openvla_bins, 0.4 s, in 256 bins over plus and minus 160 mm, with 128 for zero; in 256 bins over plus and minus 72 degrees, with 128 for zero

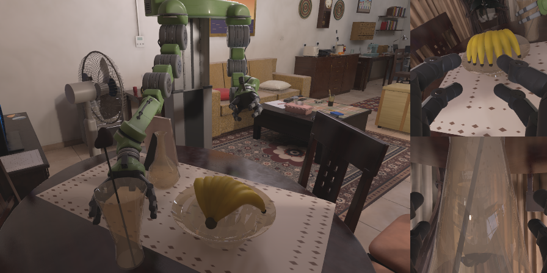R -189 179 641, 13 72 -68, 99 -6 13, 115, tips 18 -66 147, 18 66 146, -18 66 146, -18 -66 146. L 144 -87 983, -19 53 -82, -91 22 36, 36, tips 18 26 147, 18 -26 147, -18 -26 147, -18 26 147. Camera 526, -1 -94 -35

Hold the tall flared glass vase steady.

128 127 128 128 128 128 202 128 136 128 128 121 128 128 120 128 128 136 128 128 128 128 128 128 128 74 128 128 128 128 128 128 128 128 128 128 128 128
